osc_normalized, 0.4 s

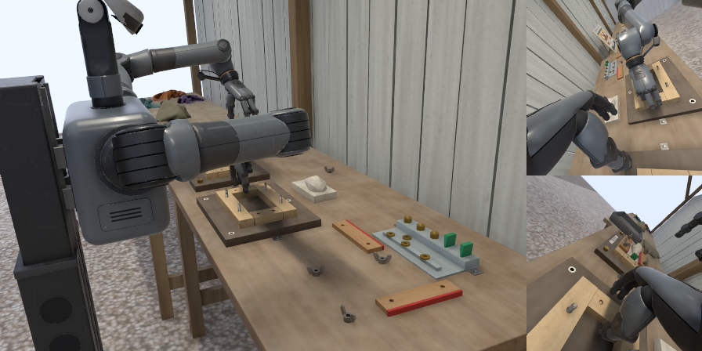R 408 297 62, 6 2 -100, 0 100 2, 55, tips 17 11 124, 27 81 125, 6 82 125, -13 42 61. L 473 464 224, 0 0 -100, -41 91 0, 73, tips 16 -2 124, 28 -91 125, 6 -92 125, -13 -40 66. Base. Camera 23 -981 542, 32 89 -32, 93 -36 -6

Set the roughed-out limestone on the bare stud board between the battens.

[0.007, -0.387, 0.165, -0.005, 0.011, -0.001, -0.12, -0.002, 0.007, 0.000, 0.000, 0.000, 0.000, 0.000, 0.000, 0.000, 0.001, -0.008, 0.025, 0.234, -0.310, -0.123, -0.002, -0.010, 0.440, -0.53, 0.000, 0.000, 0.000, 0.000, 0.000, 0.000, 0.000, 0.000, 0.000, 0.000, 0.000, 0.000, 0.000, 0.000, 0.000]
